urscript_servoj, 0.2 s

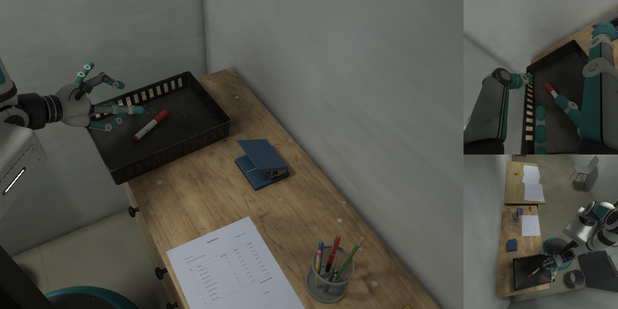R joints -101 48 135 -138 71 2, 121 501 968, 49 79 -37, -20 -32 -93, 56, tips 0 -36 147, 108 -35 134, 21 29 147, -21 29 146, -112 -36 129. Torso joints 795. Camera 607 -140 1629, -19 63 -75, 96 29 0
servoj([-1.7714, 0.8421, 2.3552, -2.4042, 1.2328, 0.0429])
rq_move(165)
set_thumb([0.000, -0.036, 0.147])
set_index([0.108, -0.035, 0.134])
set_middle([0.021, 0.029, 0.147])
set_ring([-0.021, 0.029, 0.146])
set_little([-0.112, -0.036, 0.129])
set_torso([0.795])

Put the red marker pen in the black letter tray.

halt
